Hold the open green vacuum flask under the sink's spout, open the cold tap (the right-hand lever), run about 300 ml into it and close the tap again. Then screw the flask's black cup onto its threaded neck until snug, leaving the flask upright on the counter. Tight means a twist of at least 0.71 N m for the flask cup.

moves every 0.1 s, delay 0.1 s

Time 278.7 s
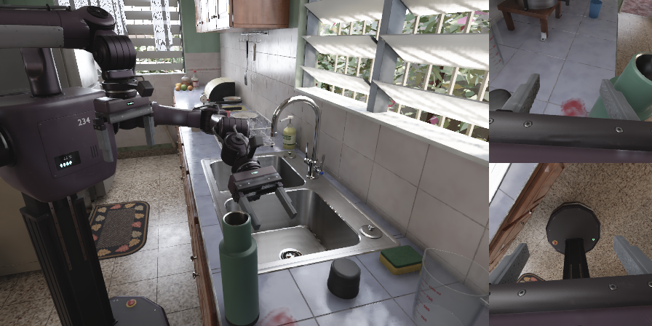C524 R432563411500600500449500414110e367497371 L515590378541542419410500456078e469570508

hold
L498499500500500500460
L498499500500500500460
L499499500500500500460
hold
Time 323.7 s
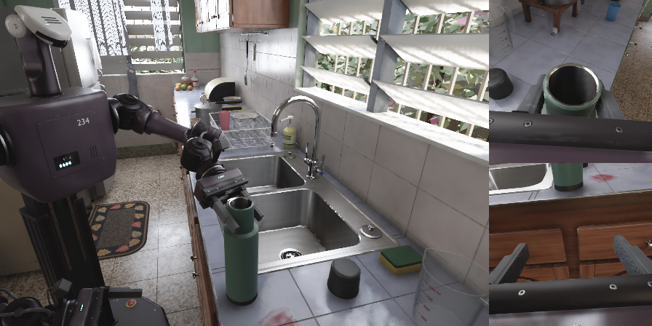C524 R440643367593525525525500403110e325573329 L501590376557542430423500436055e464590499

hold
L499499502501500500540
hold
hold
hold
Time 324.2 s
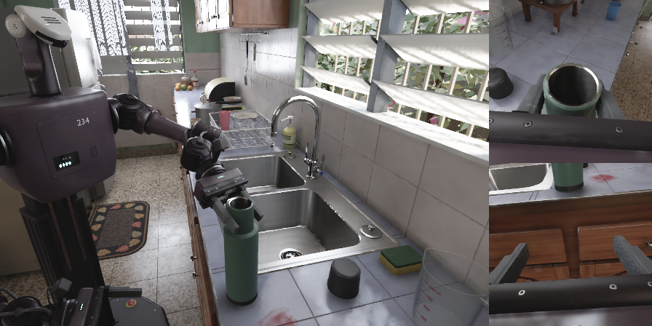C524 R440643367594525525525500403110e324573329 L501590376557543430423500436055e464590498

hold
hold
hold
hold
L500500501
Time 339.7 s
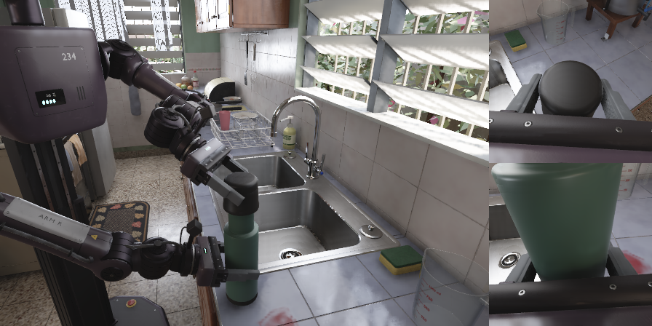C524 R503620383593527524525500403073e380555352 L501573380580553470465500406072e459555486

hold
L499507501
L499515501
L499517501
L499516501
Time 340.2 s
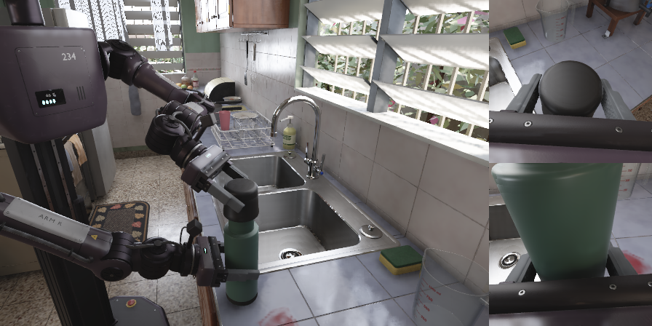C524 R503620383593527524525500403073e380555352 L501578380580553470465500406072e459555486

L499513501
L499510501499501500500
L498506500499507500500e504495507
L498502499500514500500e507492515
R499498502 L497500499500517500500
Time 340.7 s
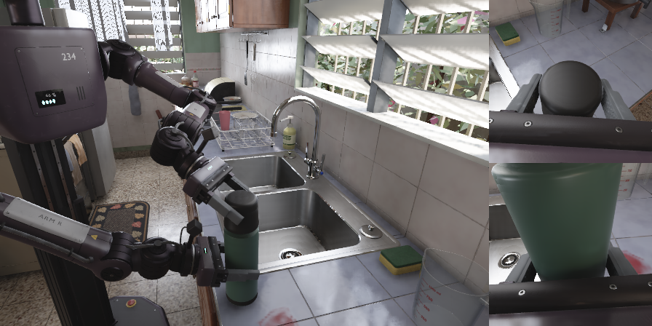C524 R503620383593527524525500403073e380555352 L501584380577553464458500409072e460553489

R499498502500499499500 L497500499500518500500
L497500499500518500500
L497500499500518501500
L497500499500518501500
L497500500500517500500
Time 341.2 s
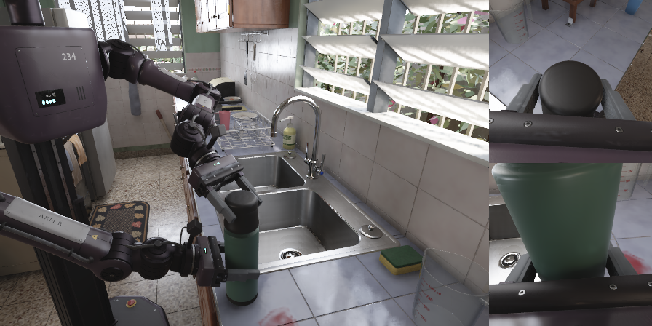C524 R504620383593526524525500403073e380555352 L500584379561553440430500429072e463549500

L497500500500517500500
L497500499501518501500e503491508
L497500499501517501500
L496500500500517500500
L496500500500518500500
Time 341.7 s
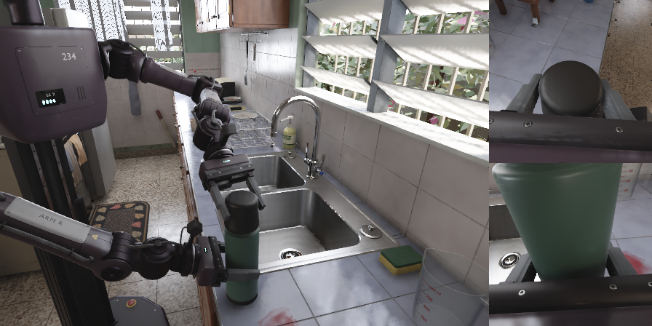C524 R504620383593526524525500403073e380555353 L499584378537553424410500456072e464545507

L497500500500518500500
L497500500501517500500
L497500500501517500500
L496500501501517500500
L496500501500516500500e505490489
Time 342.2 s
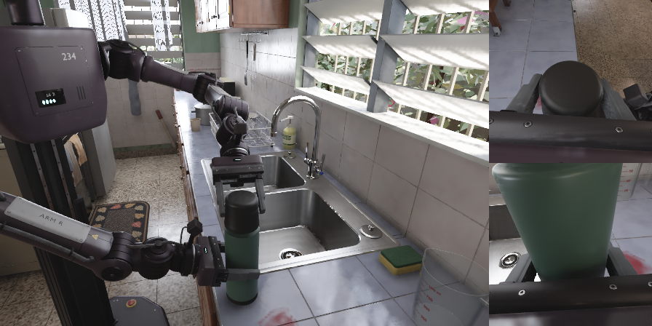C524 R504620384593526524525500403073e380555353 L497584378509553415401500489072e465542508

L497500501500510500500
hold
L499500501
L499500501
L499500501501499500527
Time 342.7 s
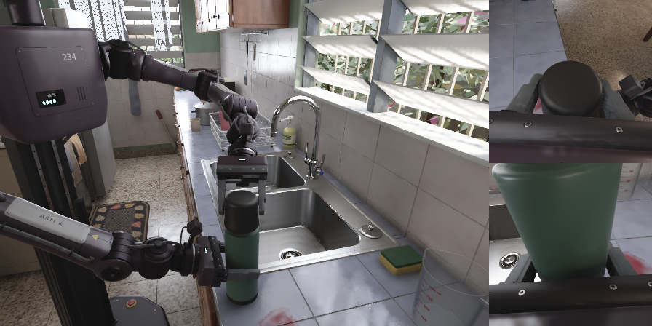C524 R504620384593526524525500403073e380555352 L497584378499552415400500501072e467539507

hold
hold
hold
L499498500500500500500
hold
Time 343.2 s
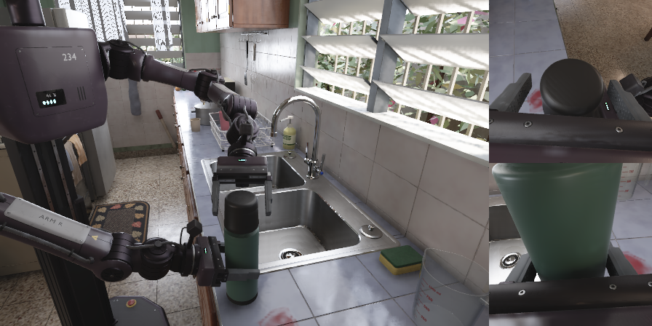C524 R504620384593526525526500403073e380555352 L497585378499553415400500501099e467539507

hold
hold
hold
hold
hold
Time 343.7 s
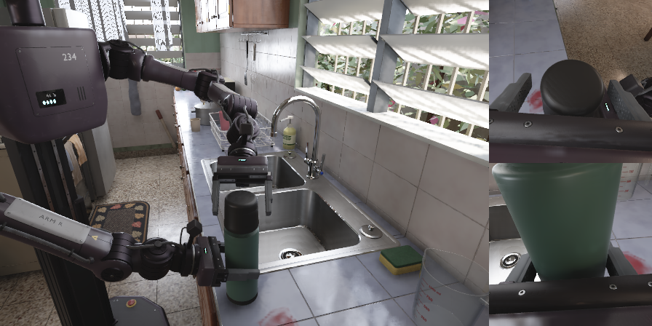C524 R504620384593526525526500403073e380555352 L497585378499553415400500501099e467539506

Le496512495
Le493520493
Le492522491
Le491523490
Le490523489
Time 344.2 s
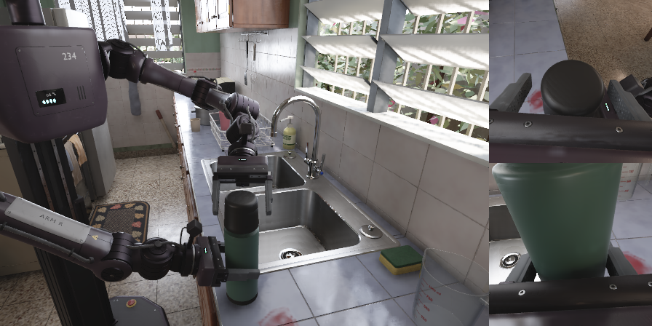C524 R504620384593526525526500403073e380555353 L497584378499553415400500501099e464546505

Le490521487
Le489521486
Le488520484
Le487519483
Le487518481
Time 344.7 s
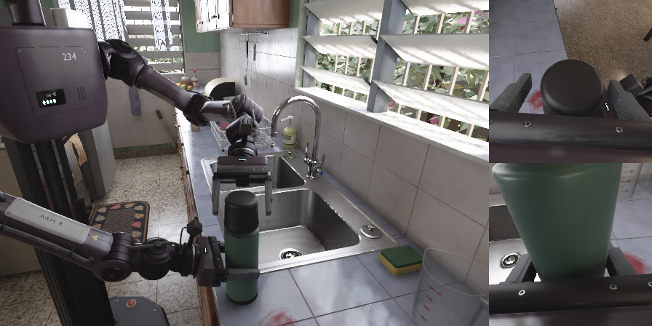C524 R504620384593526525526500403073e380555352 L497584378499553415400500501099e458558500

Le486516480
Le486514479
Le486513478
Le485512477
Le485509476
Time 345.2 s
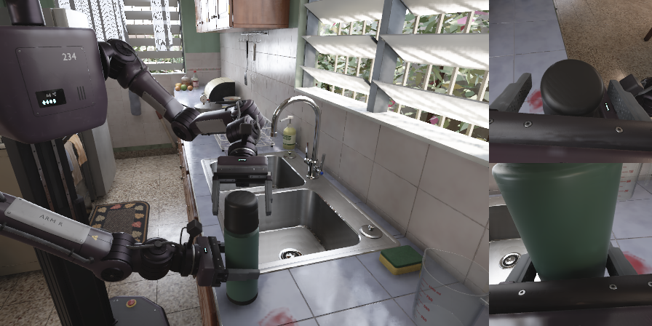C524 R504620384593526525526500403073e380555352 L497584378499553415400500501099e449568490

Le485507475
Le485505475
Le486503475
Le486501474
Le487500475
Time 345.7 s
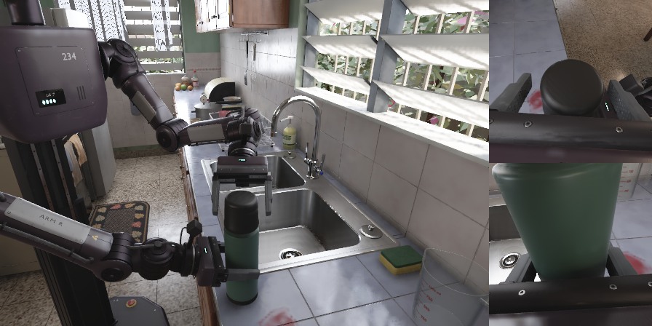C524 R504620384593526525526500403073e380555353 L497584378499553415400500501099e440573478

L499500501503498501500e492498482
L499501501506495503500
L500500501509492504500
L500501502512490505500
L500502502513489506500
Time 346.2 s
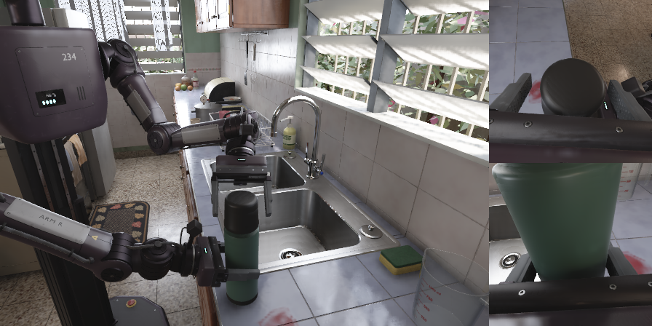C524 R504620384593526525526500403073e380555352 L497585378504562421400495492099e436573469

L499503502514488506500
L499502502514488506500
L499502503514489506500
L499501503514489506500
L499501503514489506500
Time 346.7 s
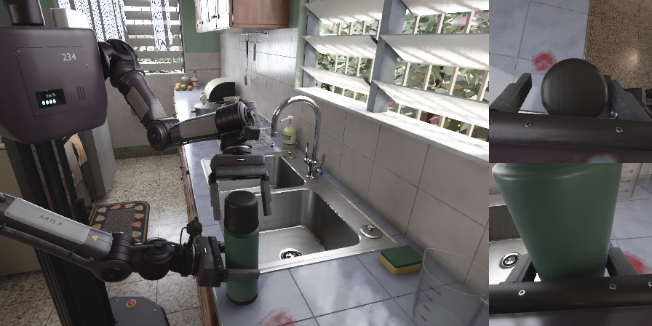C524 R504620384593526525526500403073e380555352 L498587379511581442406489467099e438568463

L499501504513489506500
L498501503513489506500
L497500504514489506500
L497500504514489506500
L497500504513489506500
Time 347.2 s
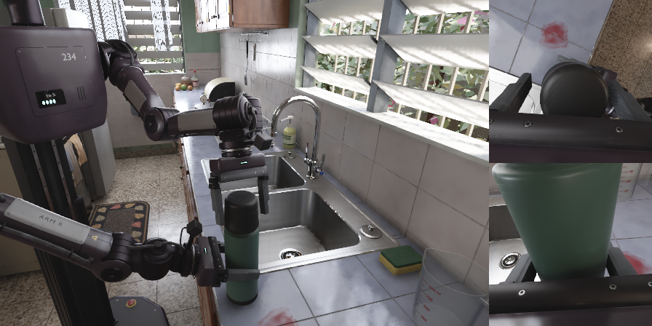C524 R504620384593526525526500403073e380555352 L498589380510594468417490445099e440558454

L498500505513489506500
L497499505514489506500
L497499505514489505500
L497499504511490504500
L497499504508491503500
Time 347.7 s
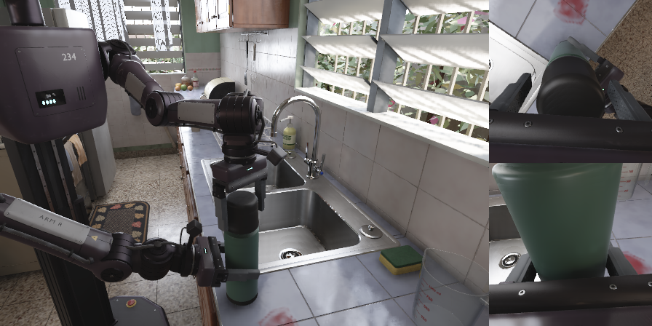C524 R504620383593526525526500403073e380555352 L497589381502600495432498427099e444545449

L497499504504478502500
L497499503501460501500
L497499502500451500500
L498498502500449500500
L498499501500449500500
